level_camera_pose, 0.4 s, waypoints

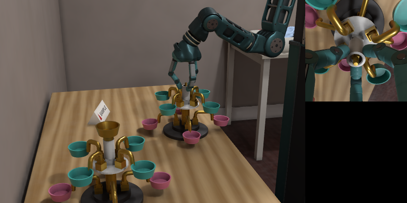R 109 421 1330, -2 100 0, 98 1 -19, 24, tips 0 -20 152, 17 10 152, -18 10 152. Base. Camera 598, -1 34 94, 100 2 0
R527605582498600500598501481024t500500500i500500500m500500500 B500500500

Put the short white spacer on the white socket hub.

R527606582498600500598501479008t500503499i498497499m503496499
